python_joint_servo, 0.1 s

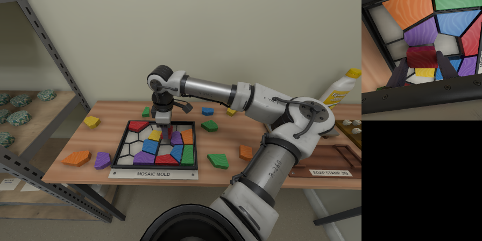R joints 42 102 -80 122 -74 92 -17, 609 143 69, 0 0 -100, -99 -16 0, 56. Torso joints 612. Base. Camera 250 16 502, 69 13 -71, 19 -98 0
arm.servo_j([0.730, 1.780, -1.391, 2.133, -1.297, 1.607, -0.304])
arm.gripper.move(0.056)
torso.move(0.612)
base.move(0.000, 0.000, 0.000)

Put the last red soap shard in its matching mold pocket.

arm.servo_j([0.711, 1.773, -1.403, 2.142, -1.309, 1.601, -0.325])
arm.gripper.move(0.053)
